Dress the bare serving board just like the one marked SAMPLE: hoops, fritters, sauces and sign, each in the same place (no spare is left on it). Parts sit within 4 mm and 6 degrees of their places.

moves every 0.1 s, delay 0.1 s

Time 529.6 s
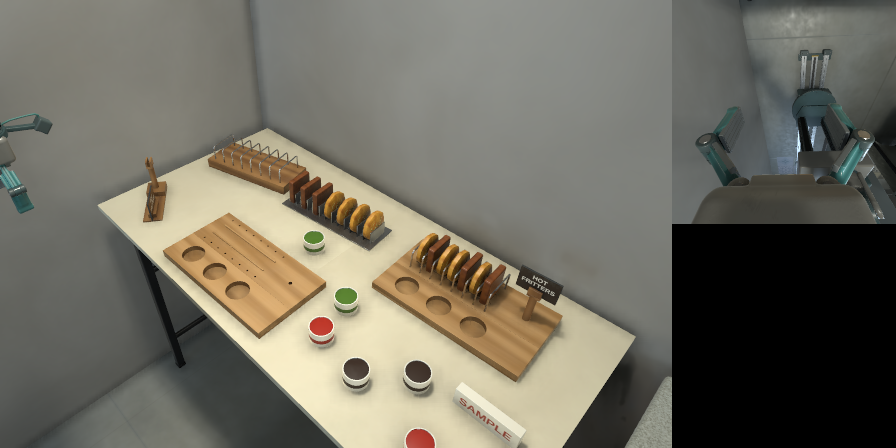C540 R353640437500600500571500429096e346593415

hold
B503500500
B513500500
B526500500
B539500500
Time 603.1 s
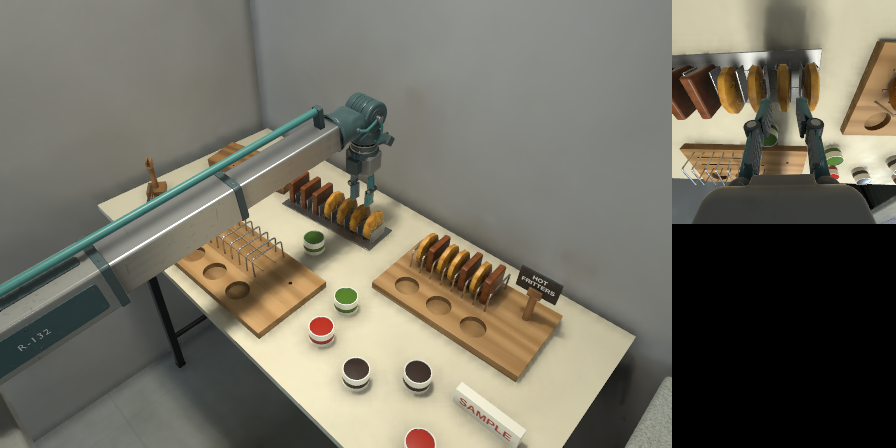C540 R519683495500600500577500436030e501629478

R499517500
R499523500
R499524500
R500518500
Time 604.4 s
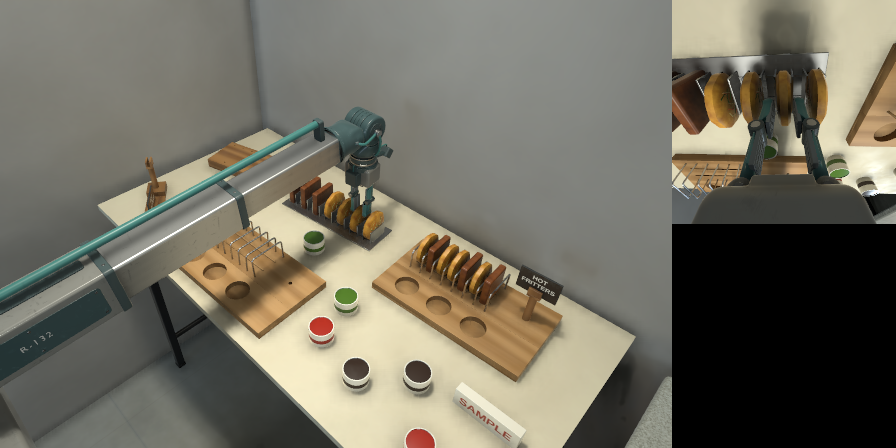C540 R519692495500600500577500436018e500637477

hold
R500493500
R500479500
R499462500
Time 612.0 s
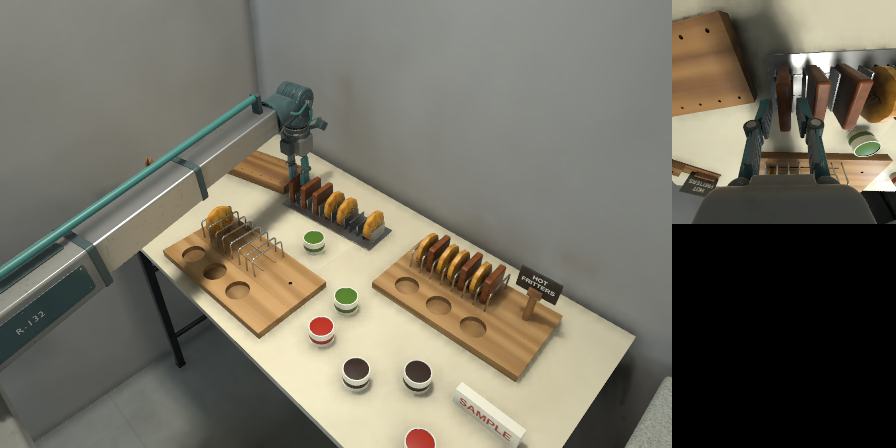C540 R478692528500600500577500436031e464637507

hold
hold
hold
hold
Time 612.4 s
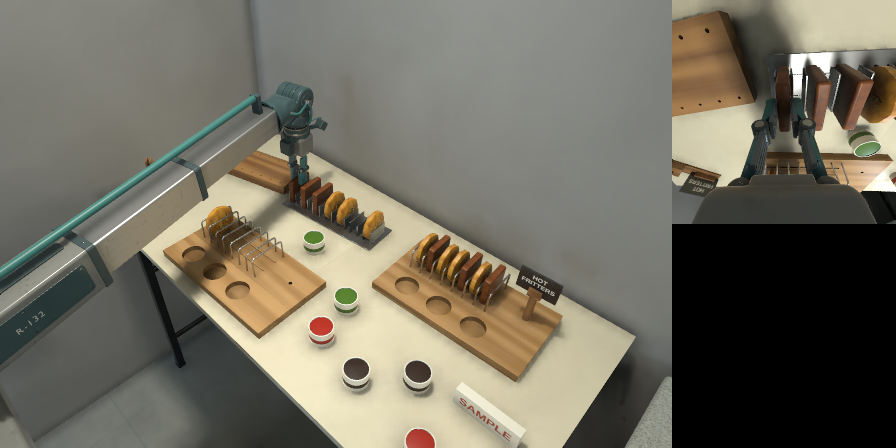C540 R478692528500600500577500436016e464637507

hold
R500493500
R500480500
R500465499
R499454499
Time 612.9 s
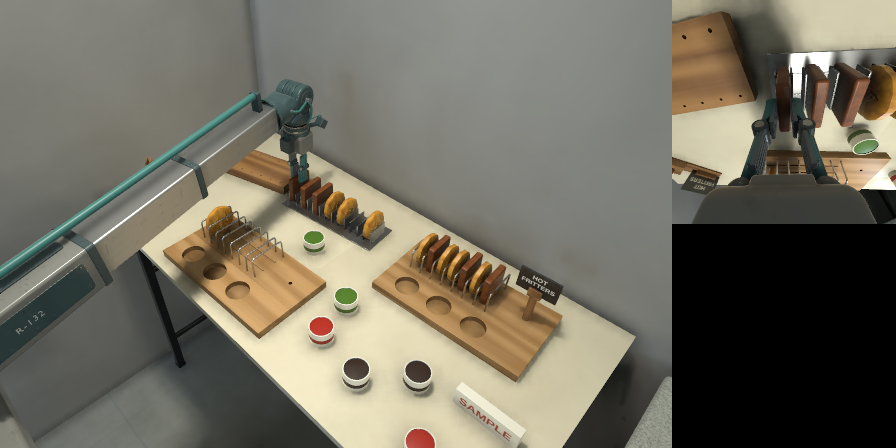C540 R478689528500600500577500436016e464635507

R491453490
R478461476500501501500
R464471460500502501500
R455480450501502501500
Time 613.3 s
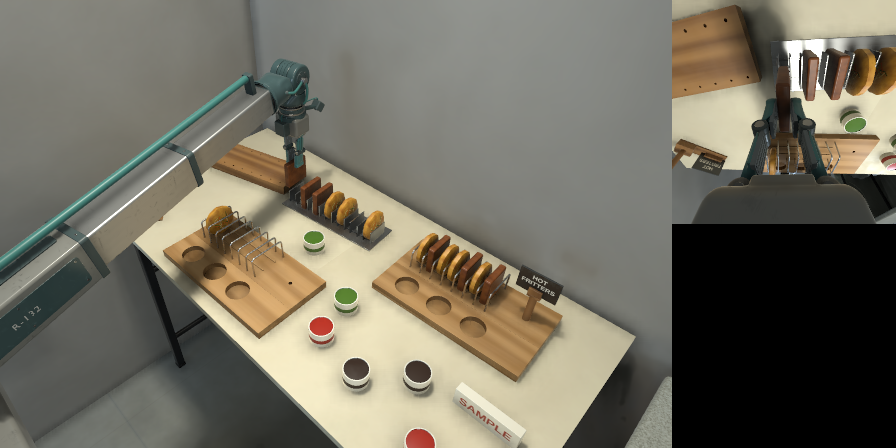C540 R475676524500600500577501436016e463623505

R451485445501503502500
R450488444
R450489444501503502500
R449489444501503502500
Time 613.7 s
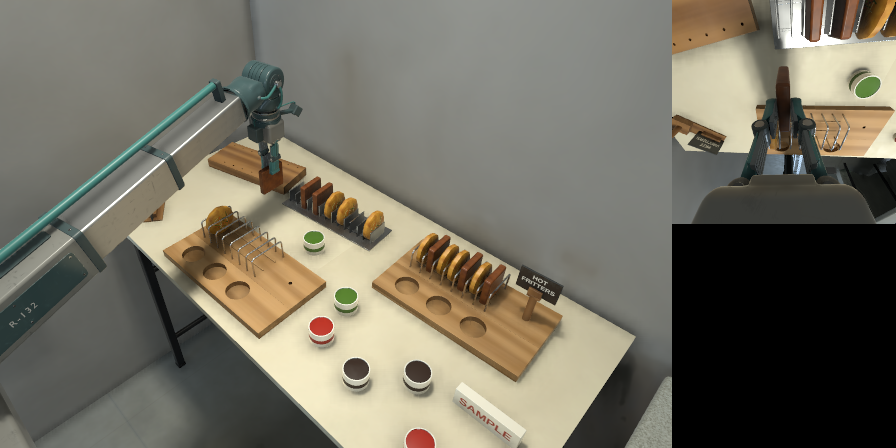C540 R460671508498600502575502434016e450619489

R449491444502503502500
R449494444
R455501450501502502500
R465511460
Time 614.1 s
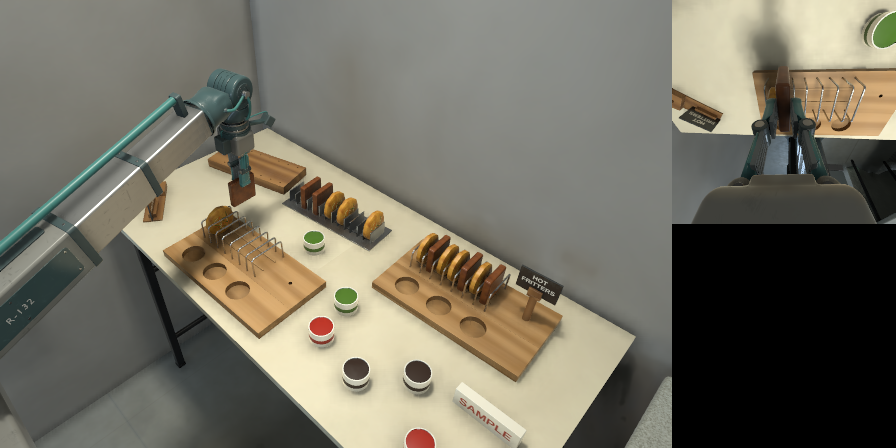C540 R445668491497600504573505432016e435617471

R478516474500501501500
hold
R495507494
hold
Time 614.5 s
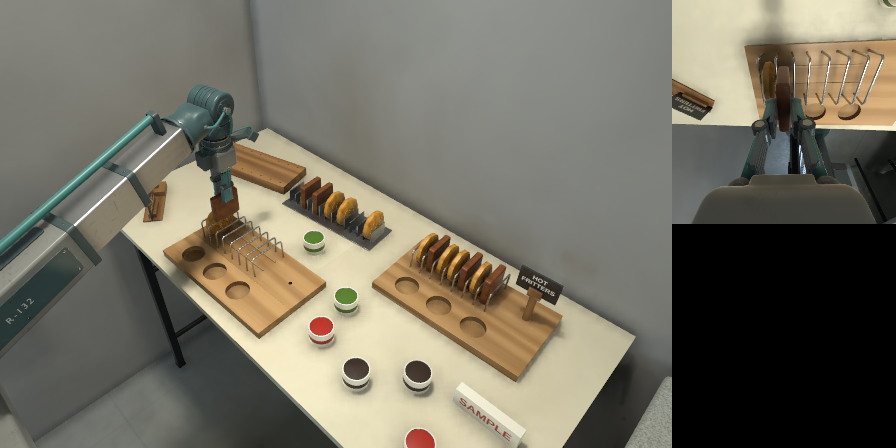C540 R437672483496600504572506431016e427620460

hold
hold
R500507500
R499513500
R499520499
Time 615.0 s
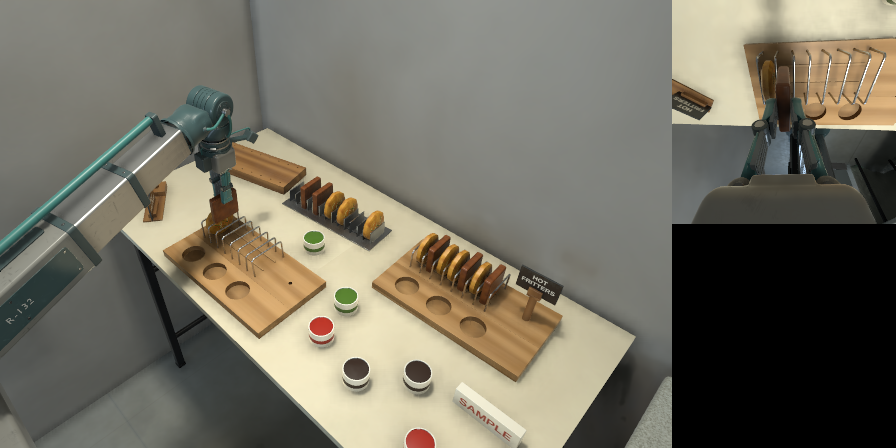C540 R437673483496600504572506431016e427621460

R499523499
R500528499
R500531500
R500529500
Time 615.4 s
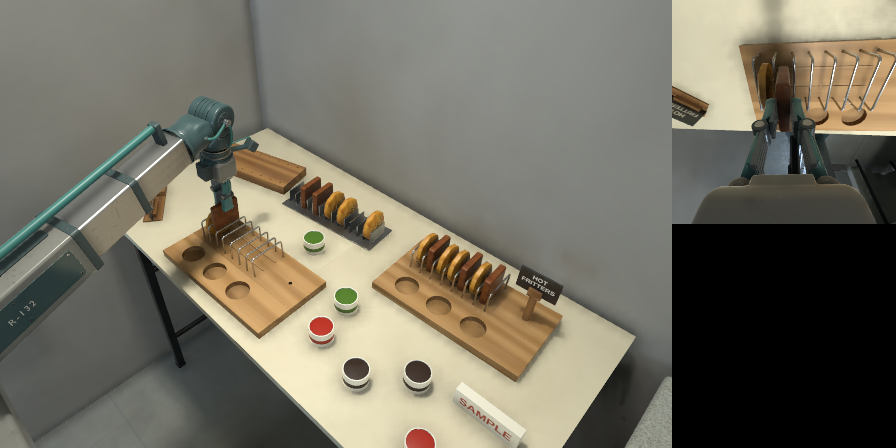C540 R437679483496600504572506431016e426627459

R500524500
R500515500
hold
hold
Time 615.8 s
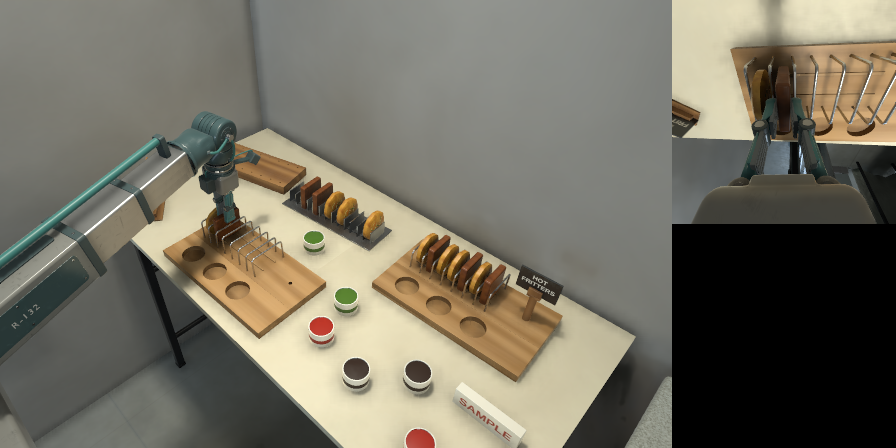C540 R437687483496600504572506431016e426634459

hold
R500500500500500500503
hold
R500498500
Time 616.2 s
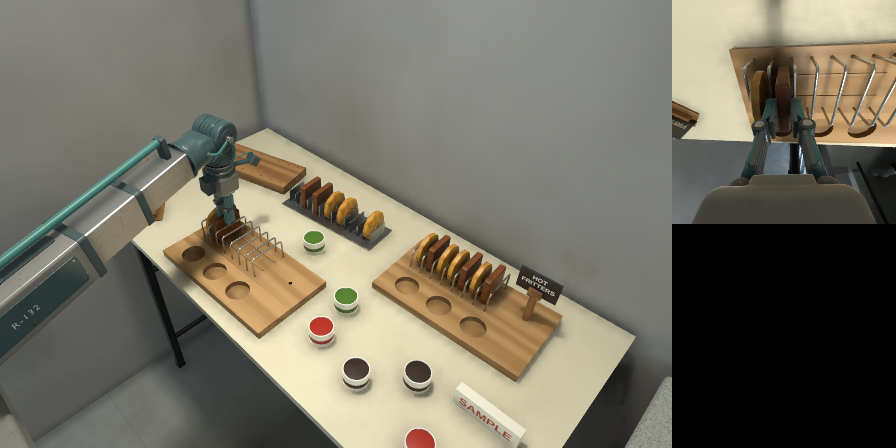C540 R437688483496600504572506431018e426634459

R500486500
R502472501500500500511
R509462504
R521461508
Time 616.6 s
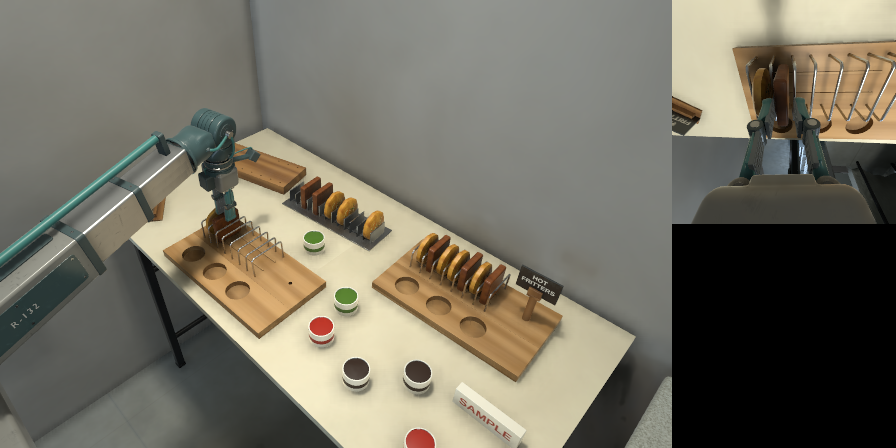C540 R437683483496600504572506431029e426632459

R539473515499499500500
R555488521499498499500
R565500526
R570507528499498498500
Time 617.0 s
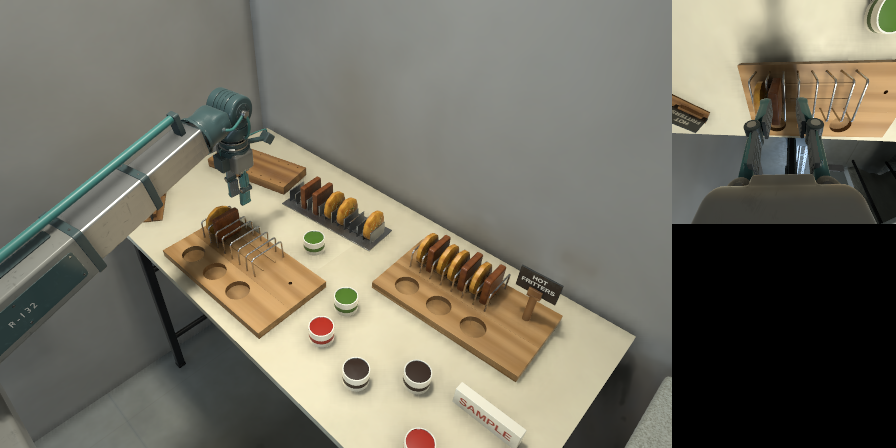C540 R448675487496600503573505432030e435623464

R572508529499498498500
R573509529499498498500
R574509529499497498500
R574509529
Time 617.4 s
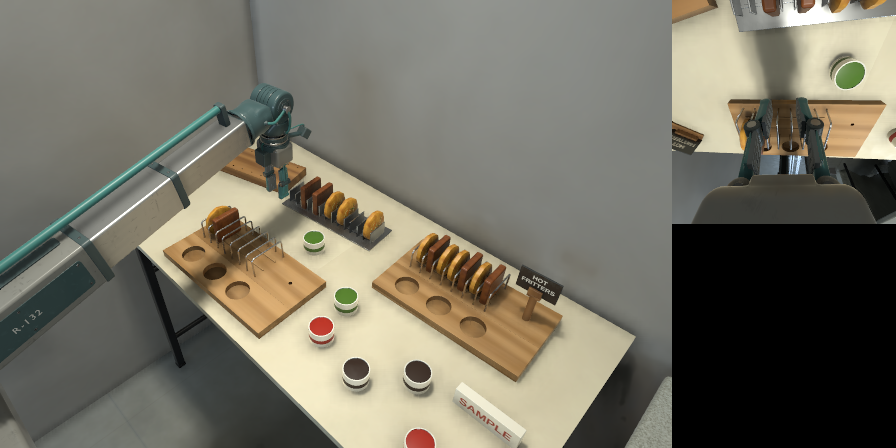C540 R470678496498600502574503433030e454624474

R573509528499497498500
R571509528499498498500
R561511524499498498500
R548512519
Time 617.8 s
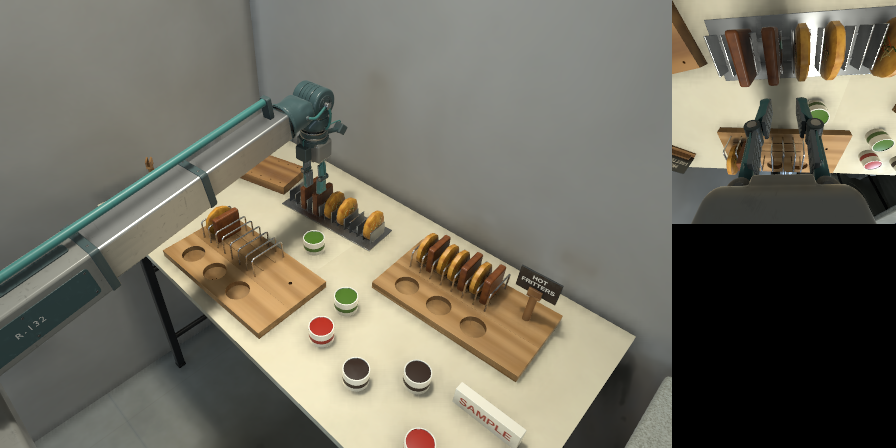C540 R492680504499600501576501435030e475626484

R530510511499499499500
R516506505
hold
hold
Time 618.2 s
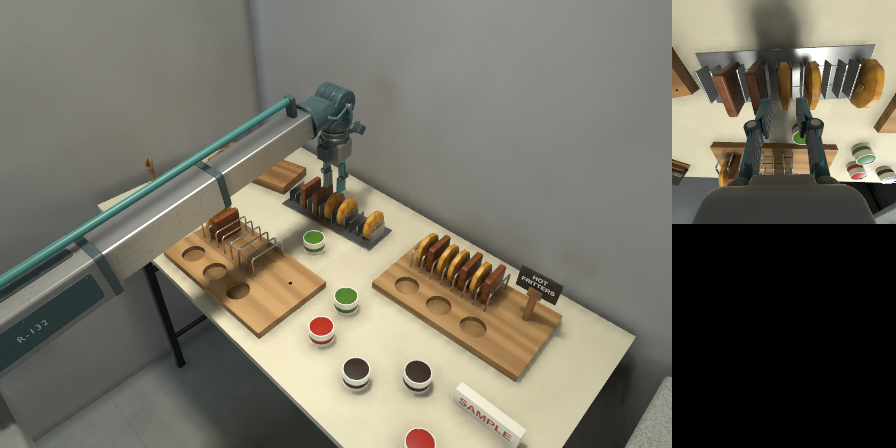C540 R502683508500600500577500436030e486629489

hold
R500500501
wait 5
R499508500
R499517500
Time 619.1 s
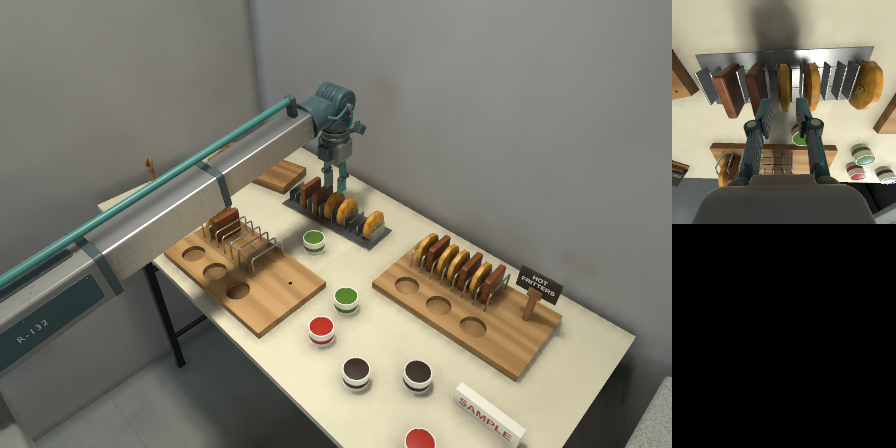C540 R503683508500600500577500436030e486629490

R499523500
R500524500
R500518499
R500512499
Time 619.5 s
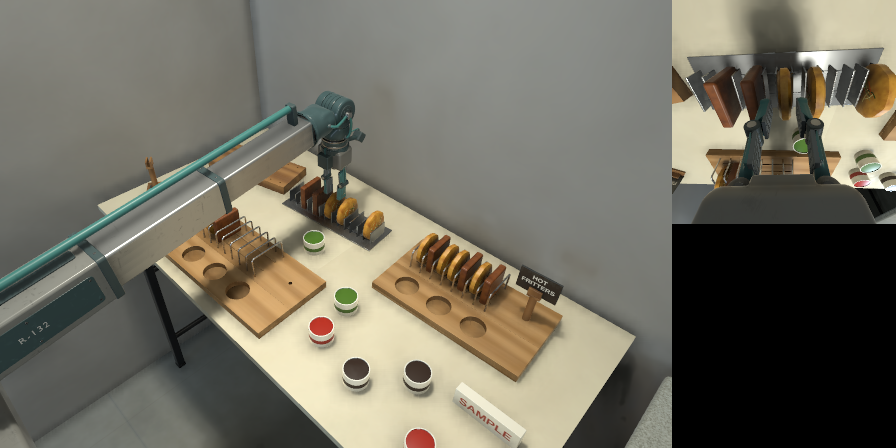C540 R502690508500600500577500436030e486634490

hold
hold
hold
R500500500500500500486
hold
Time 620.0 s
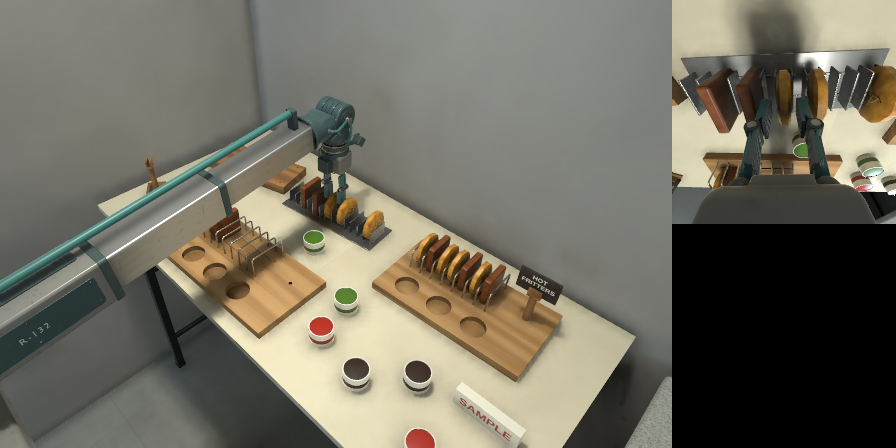C540 R502692508500600500577500436030e486637489

hold
hold
hold
hold
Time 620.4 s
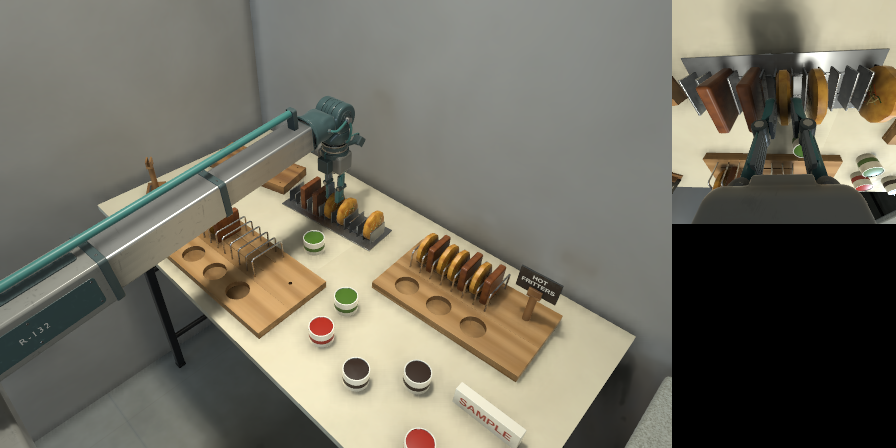C540 R502692508500600500577500436017e486637489

R500493500
R500481500
R500466500
R499453500
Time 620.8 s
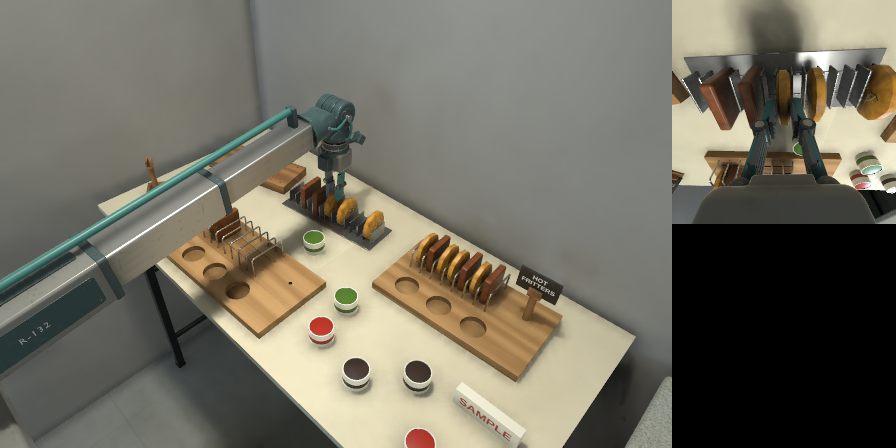C540 R502689508500600500577500436016e486635489

R493447497
R482446491
R467456484501501501500
R453472476501502501500
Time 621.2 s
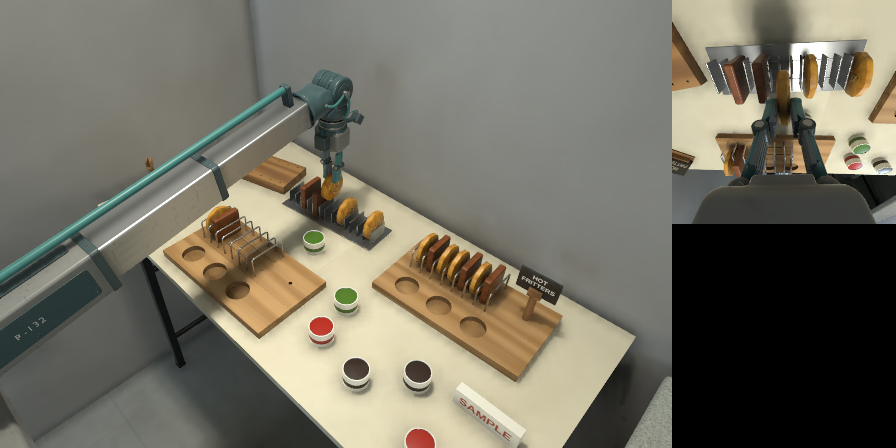C540 R500674507500600500577500436016e484622489

R443488471
R438497468501502501500
R435501467501502502500
R435502467501503502500
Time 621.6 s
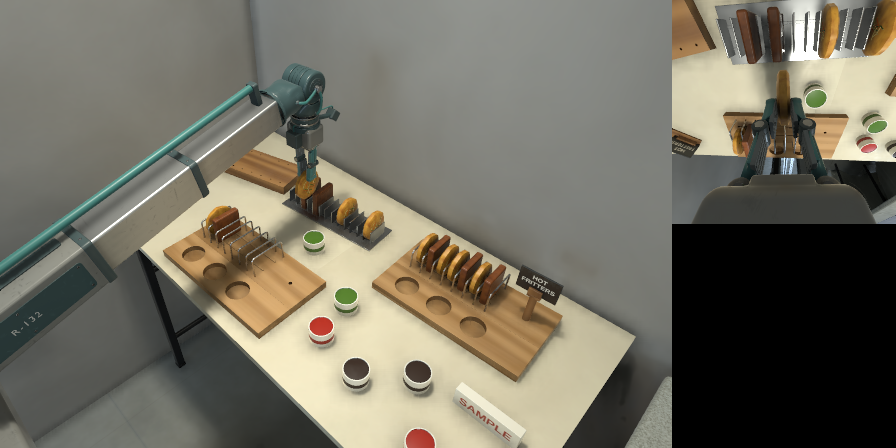C540 R483669498499600501576501435016e470617480

R435502467501503502500
R435502467501503502500
R434502467501502502500
R435503467501502502500
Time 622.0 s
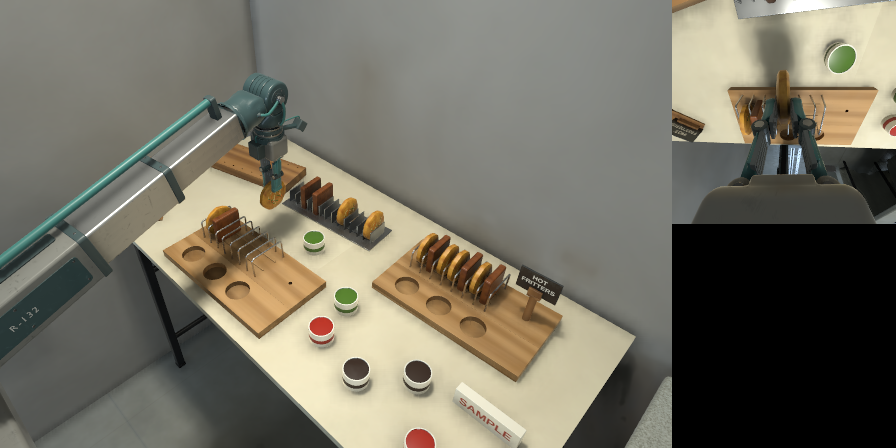C540 R463670489497600503574504432016e452618469

R441505470501502502500
R451508475
R466508483501501501500
R481506490
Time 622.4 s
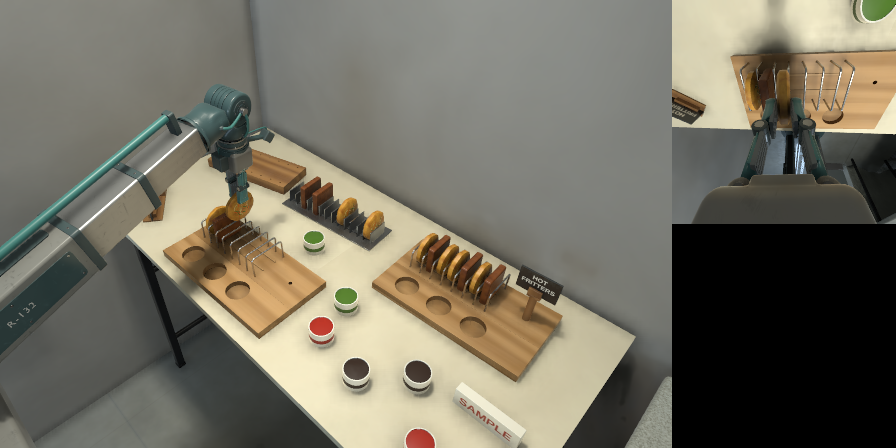C540 R445671480496600504572506431016e435619458

R491503496
hold
hold
hold
hold
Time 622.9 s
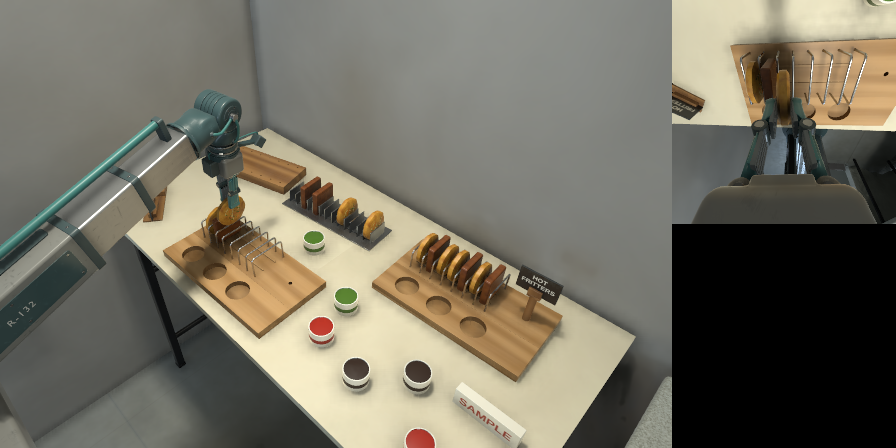C540 R442672478496600504572506431016e431621455

hold
R500500499
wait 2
R500507499
R501513499
R501520499
R501523499
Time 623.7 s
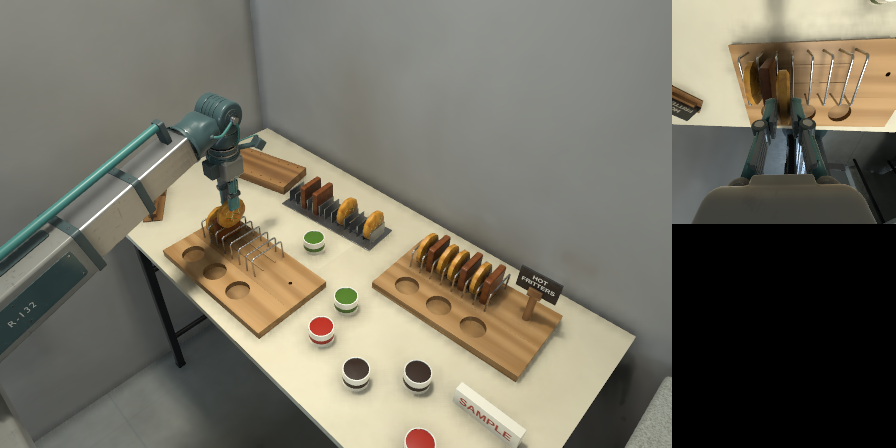C540 R442675478496600504572506431016e431622455

R500528499
R500531499
R500529500
R500524500
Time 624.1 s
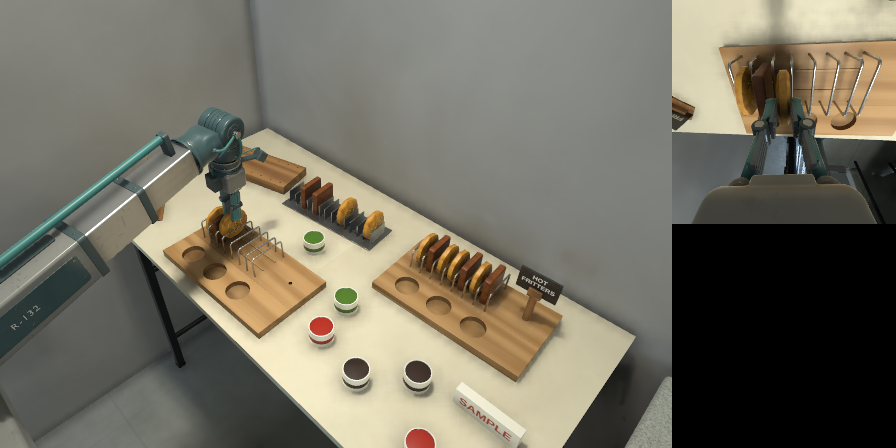C540 R442683478496600504572506431016e431629455

R500515500
hold
hold
hold
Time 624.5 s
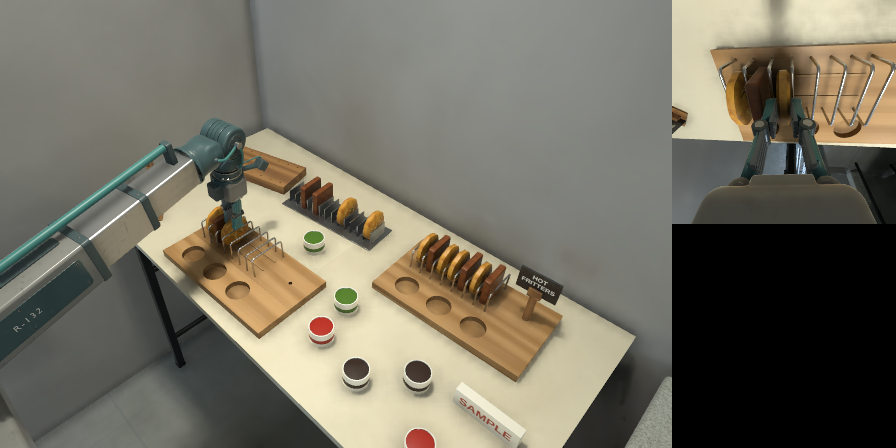C540 R442688477496600504572506431016e431634454

hold
R500500500500500500503
hold
R500493500
R500481500
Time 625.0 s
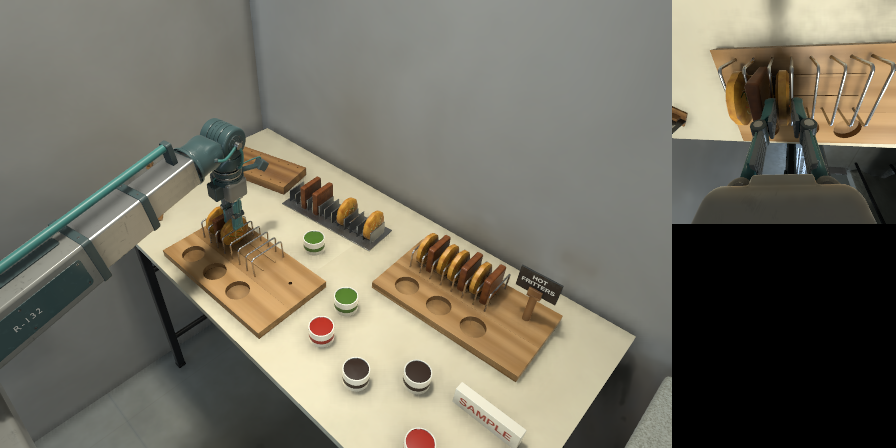C540 R442688477496600504572506431019e431634454

R503468501500500500511
R508460503
R521464508
R538478514499499499500
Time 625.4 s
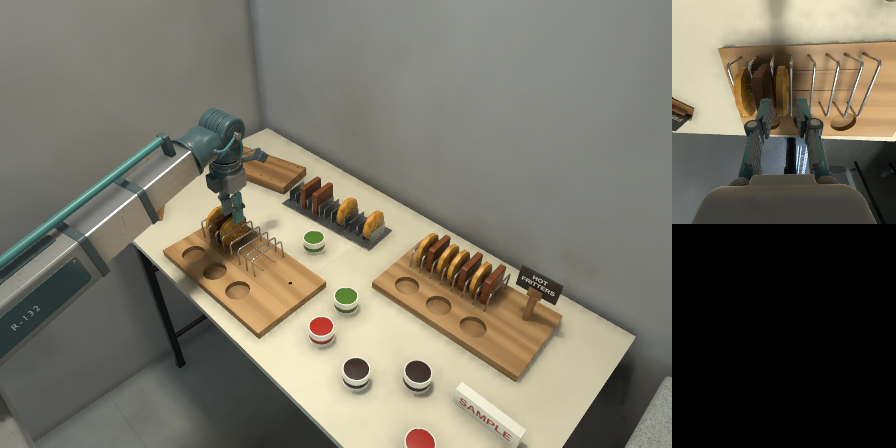C540 R443680478496600505572506431030e431628455

R553492519499498499500
R563502522498498499500
R566506523498498499500
R567508524499498499500
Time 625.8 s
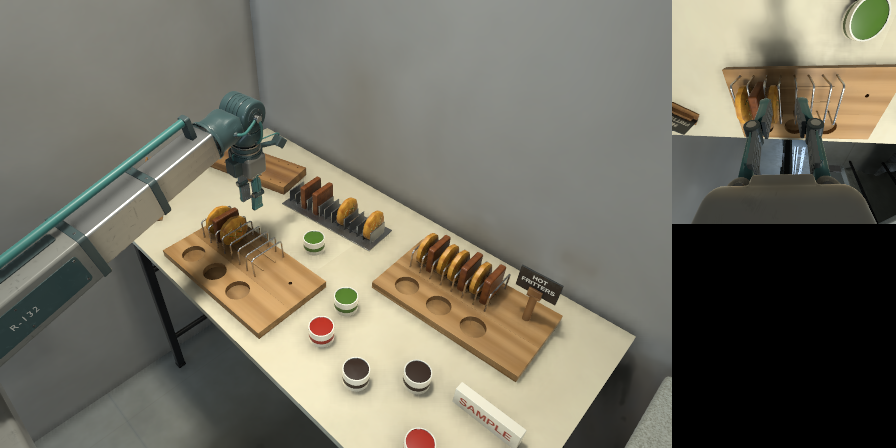C540 R456675482496600504573505432030e443623461

R567508524499498498500
R567508524499498498500
R568508523499498498500
R567508524499498498500
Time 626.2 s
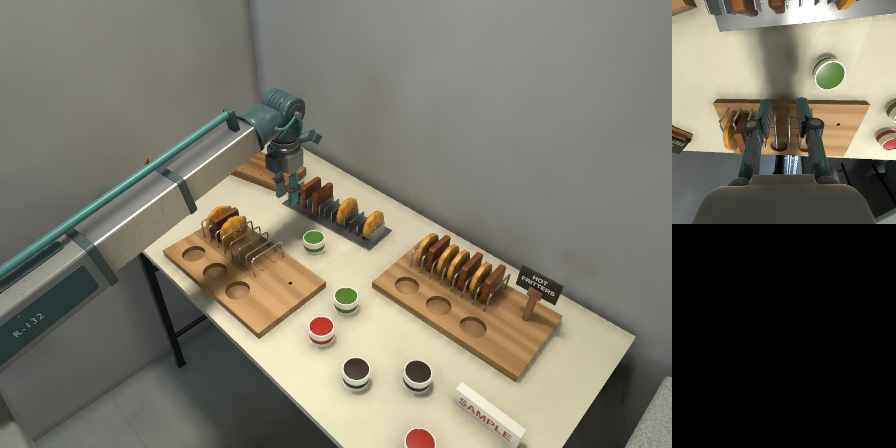C540 R476678490497600502575503433030e462625469

R567508523499498498500
R567508524499498498500
R561509521499498498500
R550511517
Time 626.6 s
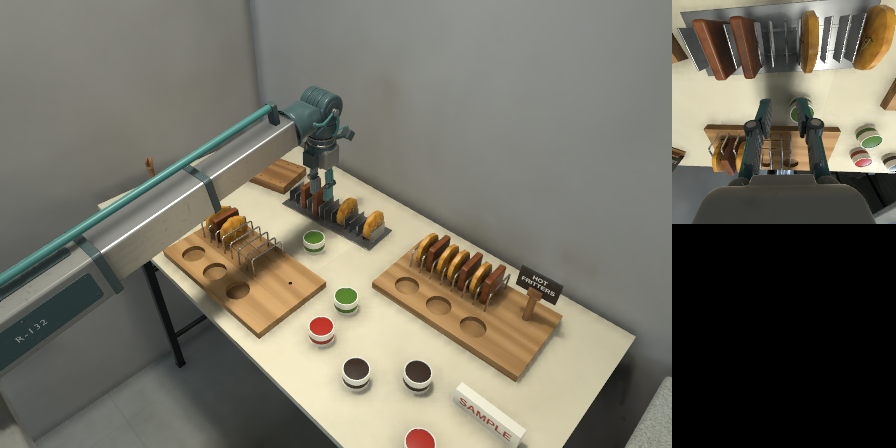C540 R497680497499600501576501435030e481626478

R534510512
R519507507
hold
hold
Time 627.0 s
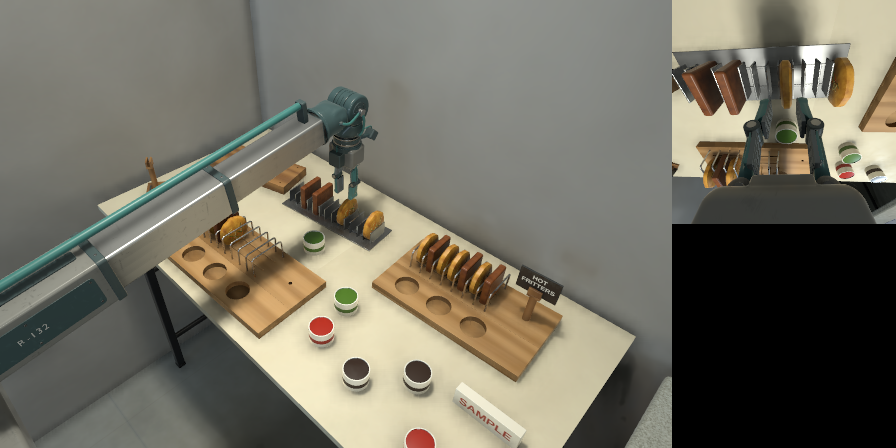C540 R510683501500600500577500436030e492629483

hold
hold
R500509500
R500517500
R500523500
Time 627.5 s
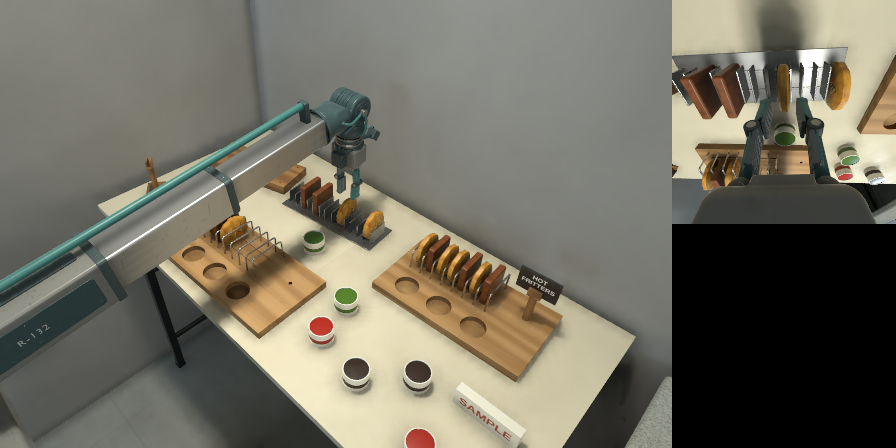C540 R511684501500600500577500436030e493629483

R500523500
R500518500
R500512500
R500506500
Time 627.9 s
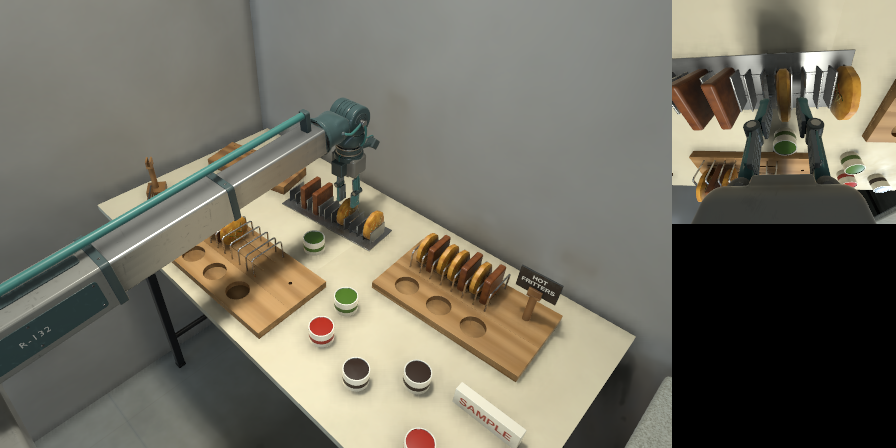C540 R511690501500600500577500436030e493635483

hold
hold
R500500500500499500486
hold
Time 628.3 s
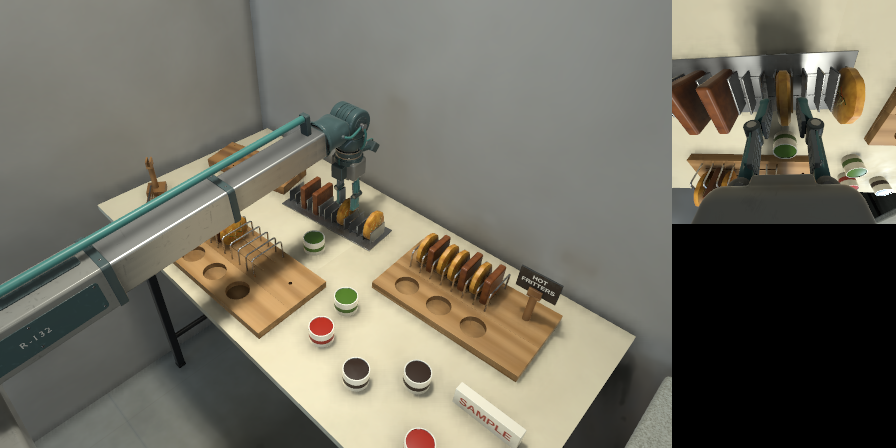C540 R511692501500600500577500436030e493637483

hold
hold
hold
hold
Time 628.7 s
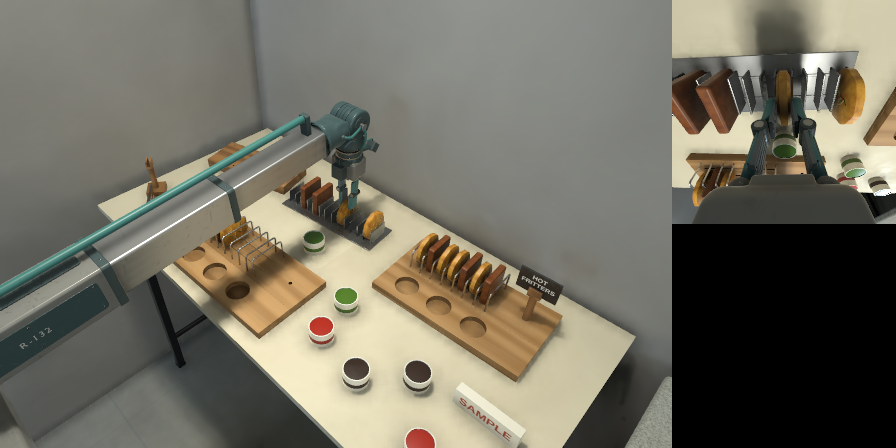C540 R511692501500600500577500437017e493637483

R500493500
R500481500
R500467500
R500456500
